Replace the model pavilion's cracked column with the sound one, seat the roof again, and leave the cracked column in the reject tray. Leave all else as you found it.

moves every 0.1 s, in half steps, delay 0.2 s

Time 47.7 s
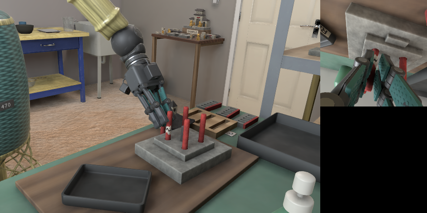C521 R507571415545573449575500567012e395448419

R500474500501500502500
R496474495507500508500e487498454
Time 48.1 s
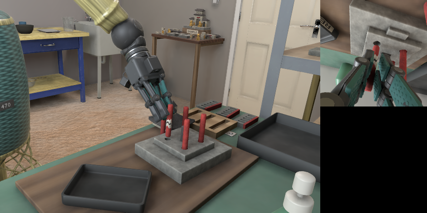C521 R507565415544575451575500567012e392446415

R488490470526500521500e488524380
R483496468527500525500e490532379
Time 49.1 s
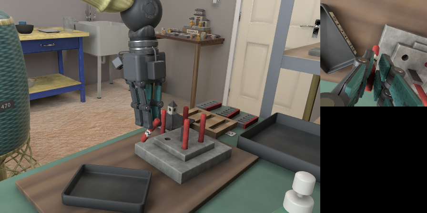C521 R497565396506600494575500567012e387466361

R478512457527500525500e503556438
R480512458527500525500e504554446
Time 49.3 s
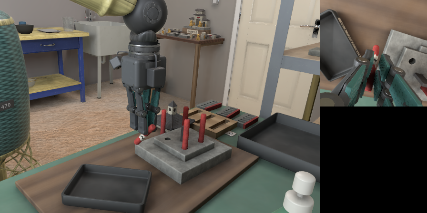C521 R495566392499600501575500567012e387469357

R478512459526500523500e505554452
R478512457524500524500e505554456
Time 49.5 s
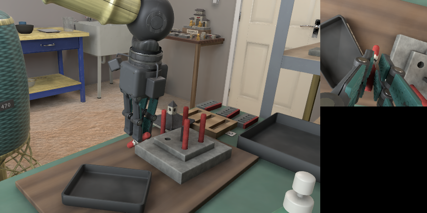C521 R492567386488598514575500567012e387478347

R478514457525500526500
R478516459527500525500
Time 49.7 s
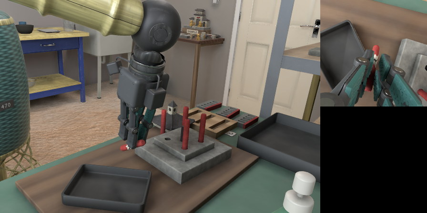C521 R489569382480595523575500566012e388483342

R481518460527500525500
R482520464527500525500
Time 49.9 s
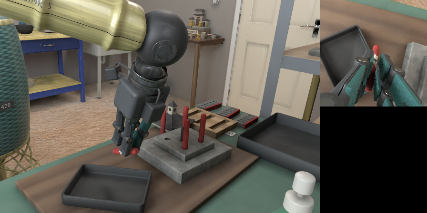C521 R487571377471590533575500566012e389489338

R486524469526500523500
R491524478521500520500
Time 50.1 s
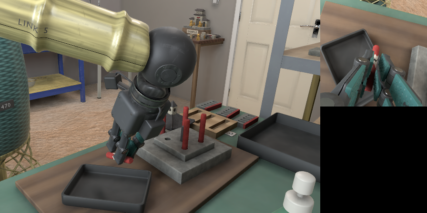C521 R485572374465585539575500566012e389492337

R496524487518500517500e523550486
R499522496510500511500
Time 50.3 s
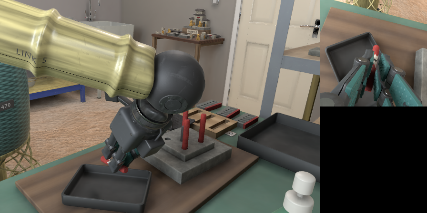C521 R484575370459578547575500566012e391498334

R500520500
hold
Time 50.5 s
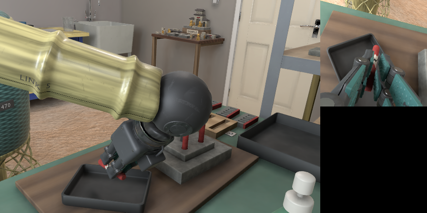C521 R484577369454572552575500566012e394503332

hold
R501500502
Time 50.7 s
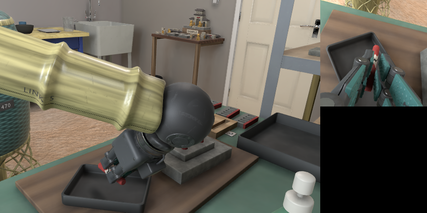C521 R484579369453572552575501566012e395505332

hold
R500502500
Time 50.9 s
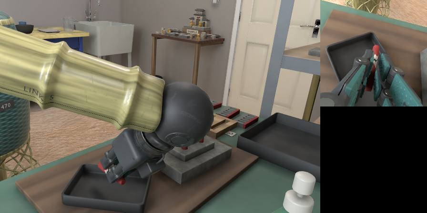C521 R484579369454572552575501566012e395505332

R497512503
R496524506
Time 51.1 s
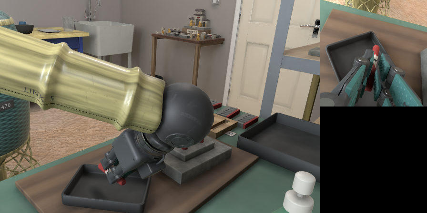C521 R484579369454572552575501566012e395505332

R497528505
R499524503
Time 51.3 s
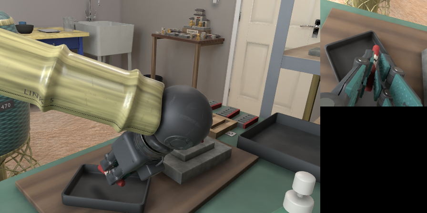C521 R483582370453572552575501566012e395506332

R500516500
R500510500
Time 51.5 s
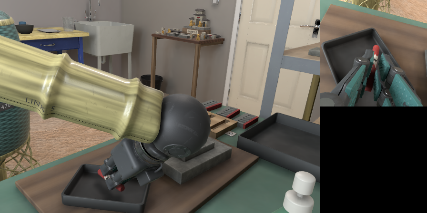C521 R483585370453572552575501566012e396507332

hold
hold
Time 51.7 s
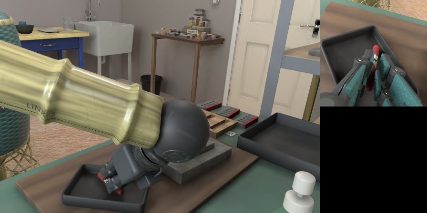C521 R483586370454572552575501566012e396507332

hold
R500500500500500500510
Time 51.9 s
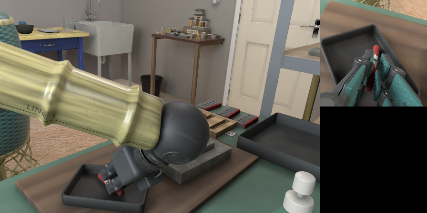C521 R483586370454572552575501566012e396507332

hold
hold
hold
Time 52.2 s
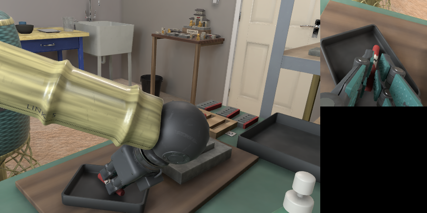C521 R483586370454572552575501566021e396508332

R499490503
R499478503
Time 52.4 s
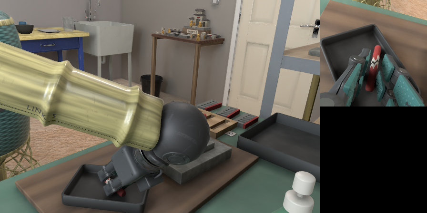C521 R483586370454572552575501566022e396508332

R501466502e493492498
R500462500
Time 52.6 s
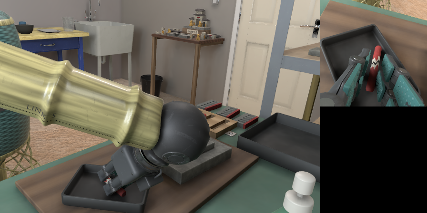C521 R483585370453572552575501566022e395506332

R506460511497500497500
R514456536491500490500
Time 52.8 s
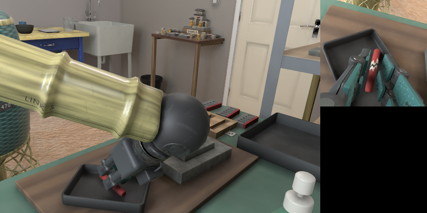C521 R483581370454572552575500566022e394505332

R525458563482498485514
R533468584477498480500e512446544
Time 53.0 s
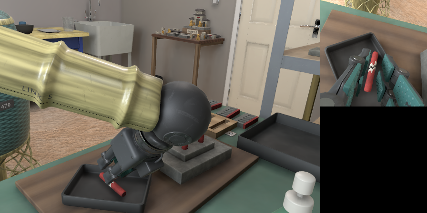C521 R484577371455573551575500566022e394501334

R541476594476500478500
R542480596476502478500
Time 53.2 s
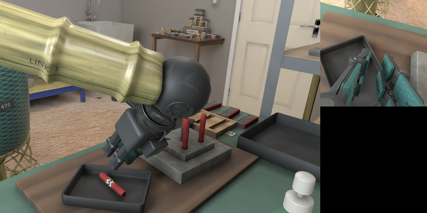C521 R487573379459580545574500567034e395495339

R542478598476502478500e521442565
R540478598476500478500e522446569
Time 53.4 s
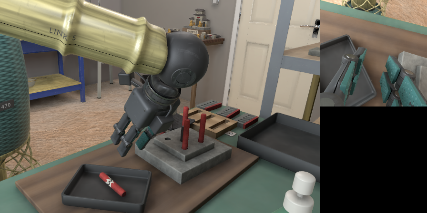C521 R490571387464585539574501567036e396492341

R540480596476500478500e522446575
R542482596476500478500e521446584
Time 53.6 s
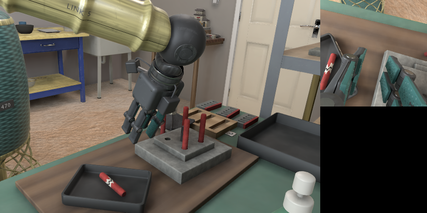C521 R496568400473592529575501566036e400483353

R542482598476500476500e521446590
R542482596476500476500e520448594
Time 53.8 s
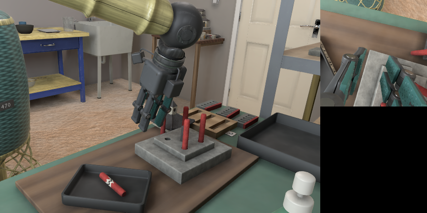C521 R500566410480596521575501566036e403478362

R533492584479500480500
R525510565482500483500
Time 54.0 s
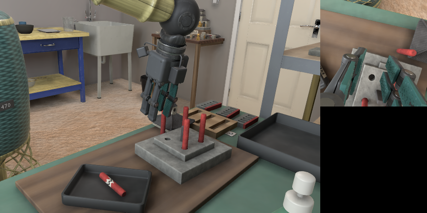C521 R505564420488599512575501567036e405472372

R517520539487500485500
R507518517
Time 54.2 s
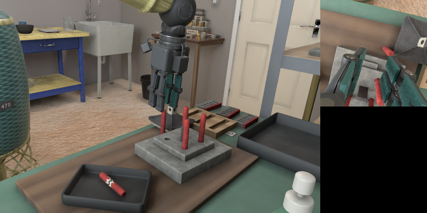C521 R508563427494600506575501567036e407470377

R501510502
hold
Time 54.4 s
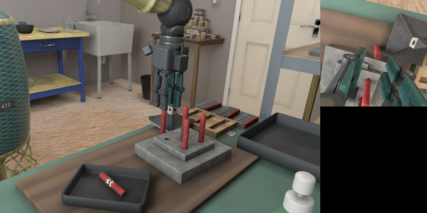C521 R510566432500600499575500567036e408467384

R500502500
hold
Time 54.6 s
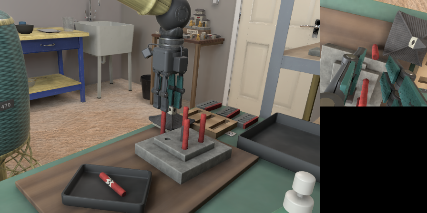C521 R510567432500600500575500567036e408467384

hold
R500514500
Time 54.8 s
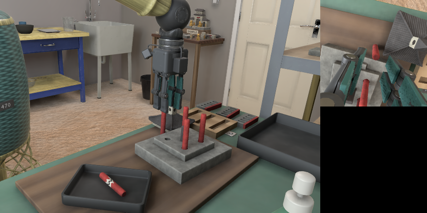C521 R510567433500600500575500567036e408467384

R500528500
R501534502e511514496
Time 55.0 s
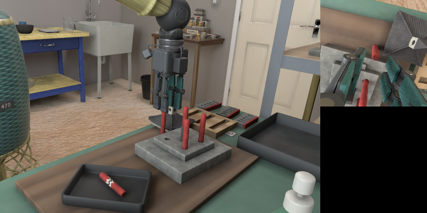C521 R510567432500600500575500567036e408468384

R500530500e511512494
R500520500e508508498
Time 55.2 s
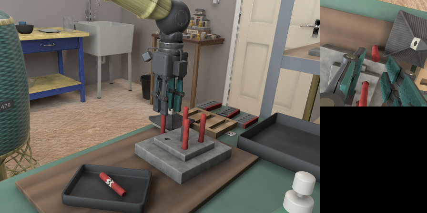C521 R510571433500600500575500567036e410469384

R500512500e504504501
Re503502501
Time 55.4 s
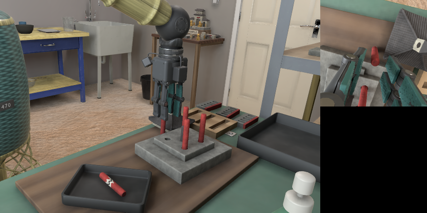C521 R510574432500600500575500567036e411470383

hold
R500500500500500500464
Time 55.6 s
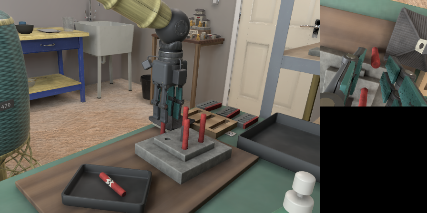C521 R510575433500600500575500567036e411470383

hold
hold
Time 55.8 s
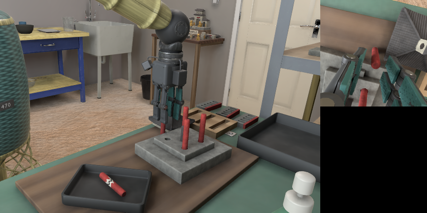C521 R510575433500600500575500567036e411470383

R500498500
hold
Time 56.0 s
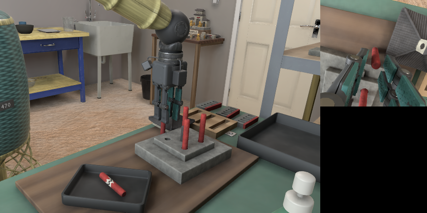C521 R510575433500600500575500567013e411470383

hold
R498490501
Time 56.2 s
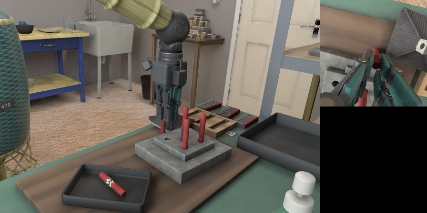C521 R510575433500600500575500567012e411470383

R500476500
R501454496
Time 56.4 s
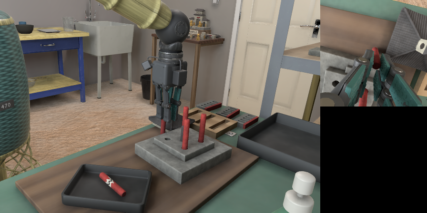C521 R510575433500600500575500567012e411470383

R502436487e479486492
R503426465e472488480
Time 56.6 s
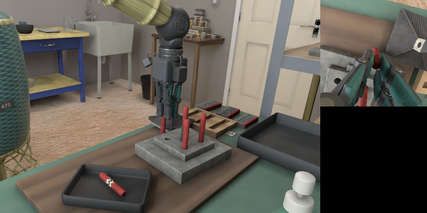C521 R510570432500600500575500567012e409468384

R504428442e472490471
R508442420e474496464
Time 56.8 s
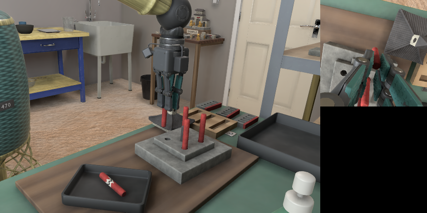C521 R510562429500600500575500567012e406467382

R509466411e481506460
R509492424e488512464
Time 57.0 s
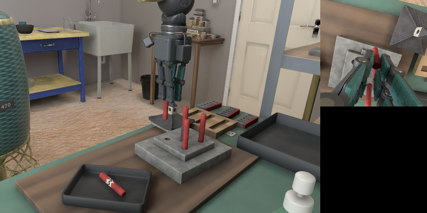C521 R511555421500600500575500567012e403466378

R507514445e498514473
R503528472
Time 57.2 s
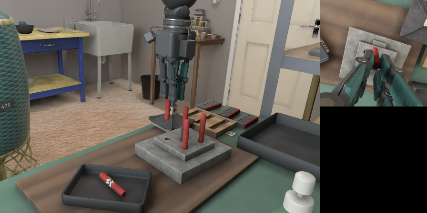C521 R512554412500600501575500567012e402468373

R501532491
R500526500
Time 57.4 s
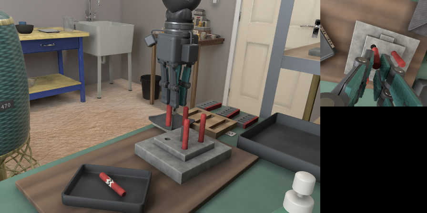C521 R513557408500600500575500567012e402469372

R499516503
R499508503
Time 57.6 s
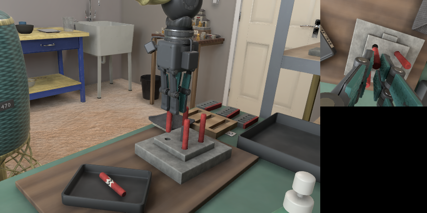C521 R513560408500600500575500567012e403470372

hold
hold
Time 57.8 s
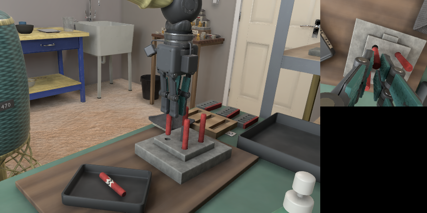C521 R512561408500600500575500567012e403470372

R500500500
hold
R500506500
R501512502
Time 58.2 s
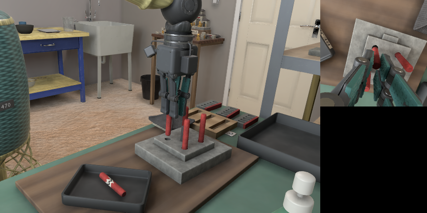C521 R512561408500600500575500567012e403470372

R501518502
R501520502
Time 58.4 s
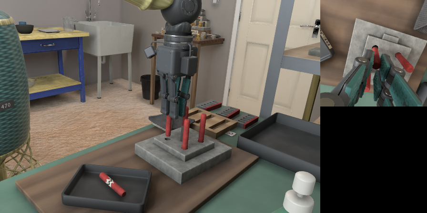C521 R512562408500600500575500567012e403470372

R500520500
R500516500e504508494
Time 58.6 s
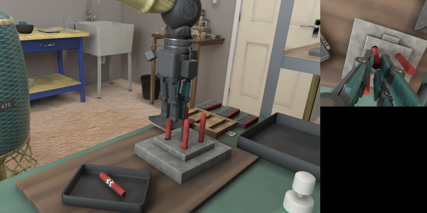C521 R513564408500600500575500567012e404470372

Re503506495
hold
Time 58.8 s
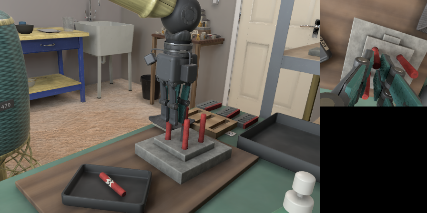C521 R513567408500600500575500567012e404472371

hold
R500500500500500500518
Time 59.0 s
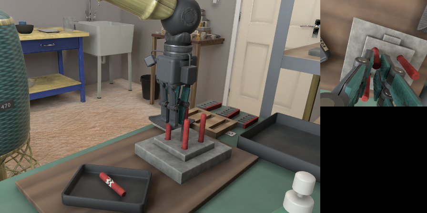C521 R513567408500600500575500567012e404472371

hold
hold
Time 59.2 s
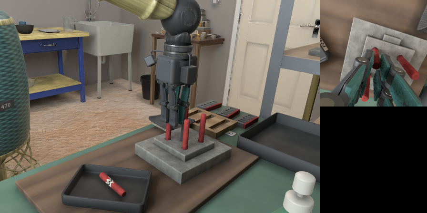C521 R513567408500600500575500567015e404472371

hold
R499498503
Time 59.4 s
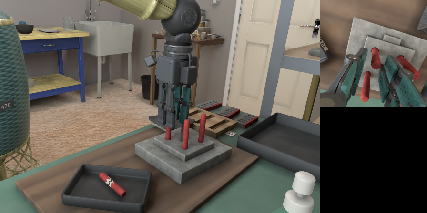C521 R513567408500600500575500567030e405472371

R498488501
R500474500
